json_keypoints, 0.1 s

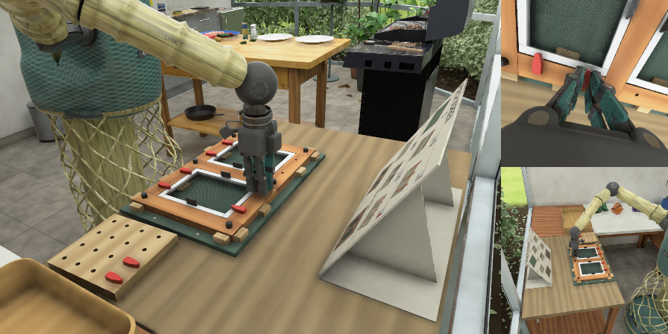R 803 -313 57, -1 0 -100, 3 100 0, 13. Base. Camera 1161 -937 493, -46 75 -48, 87 49 -5
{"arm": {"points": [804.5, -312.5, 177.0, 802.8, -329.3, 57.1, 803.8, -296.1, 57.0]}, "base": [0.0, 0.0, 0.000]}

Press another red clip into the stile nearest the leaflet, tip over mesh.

{"arm": {"points": [804.3, -312.7, 174.3, 802.8, -323.2, 54.4, 803.4, -302.8, 54.3]}, "base": [0.0, 0.1, 0.000]}
